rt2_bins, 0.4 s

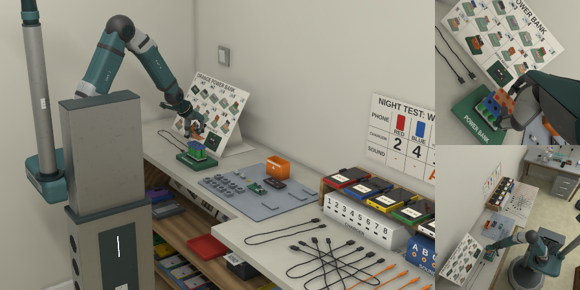R 152 -493 111, -1 -1 -100, 17 -99 1, 18, tips 16 23 106, 17 70 108, 6 44 66. Base. Camera -1696 622 960, 77 -51 -38, -55 -83 0

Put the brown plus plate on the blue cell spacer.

0 128 128 124 128 128 128 245 128 128 128 128 128 128 128 128 128 128 128 128
